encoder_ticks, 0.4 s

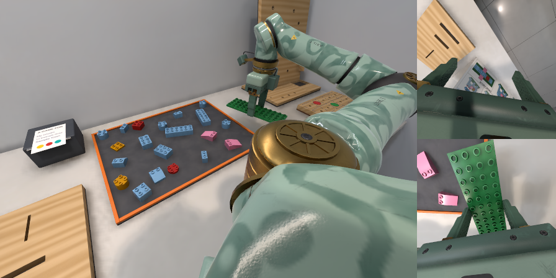R joints 111 134 -74 112 -132 132 -48, 205 -614 104, 0 0 -100, -37 -93 0, 63. L joints 151 29 -100 98 163 -116 106, 510 110 236, 1 0 -100, 0 100 0, 110. Torso joints 112. Base. Head -73 39. Camera 207 -82 389, 23 -74 -64, -96 -29 0
3315,3570,1209,3321,541,3554,1505,63,3765,2374,908,3162,3906,730,3257,110,112,0,0,2048,1218,2497

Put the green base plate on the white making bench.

3339,3484,1132,3091,504,3479,1542,53,3768,2374,908,3161,3909,728,3259,110,111,0,0,2048,1218,2497
